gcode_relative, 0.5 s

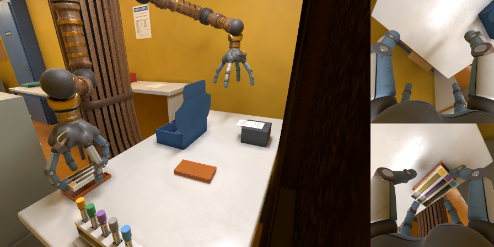R 420 -492 53, 0 0 -100, -100 -2 0, 112, tips 0 -66 179, 68 0 179, 0 66 179, -68 0 179. L 627 332 225, 0 0 -100, 0 -100 0, 195, tips 0 110 179, 110 0 179, 0 -110 179, -110 0 179. Base. Camera 968 -741 401, -50 79 -36, 85 52 -4

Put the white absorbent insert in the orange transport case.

T1 G91 G1 X0.3 Y-0.2 Z-2.5 A0.0 B0.0 C-1.0 S111.7
T1 M100 (index) -7.1 0.0 -2.1
T1 M100 (ring) 6.9 0.0 -2.1
